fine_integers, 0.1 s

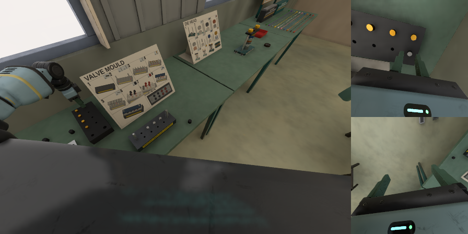R 344 -392 402, 0 0 -100, 0 100 0, 110. L 504 586 71, -1 0 -100, 64 77 0, 30. Base. Head 6 55. Camera 127 8 575, 56 6 -82, 11 -99 0
34369,-39173,40200,-2,31376,-8,11000,50408,58619,7135,-10720,-29467,18,2965,0,0,0,1114,9683

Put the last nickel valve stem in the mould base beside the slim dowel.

34419,-39182,40199,2,31382,-6,11000,50424,58599,6820,-10712,-29466,-9,2965,2,-2,0,1114,9684
